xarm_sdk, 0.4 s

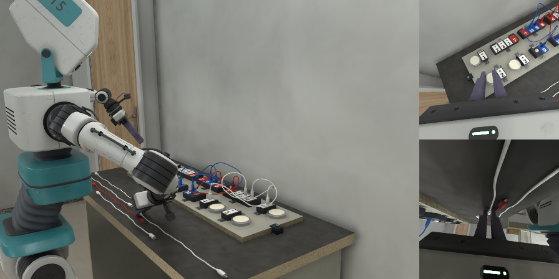R 298 -78 19, 0 82 -57, -100 1 1, 11. L 501 338 179, 53 -23 -82, -40 -92 0, 19. Base. Camera -234 -1322 554, 55 81 -21, 82 -56 -3
right.set_servo_cartesian([298.0, -78.4, 18.8, 179.0, 55.0, -91.1])
right.set_gripper_position(70)
left.set_servo_cartesian([501.1, 338.0, 179.3, 179.7, -35.0, -23.1])
left.set_gripper_position(125)
base.move(0.0, 0.0, 0.0)

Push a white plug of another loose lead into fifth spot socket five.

right.set_servo_cartesian([299.0, -79.3, 25.4, 179.9, 54.3, -90.2])
right.set_gripper_position(3)
left.set_servo_cartesian([501.1, 338.1, 179.1, 179.7, -35.0, -23.1])
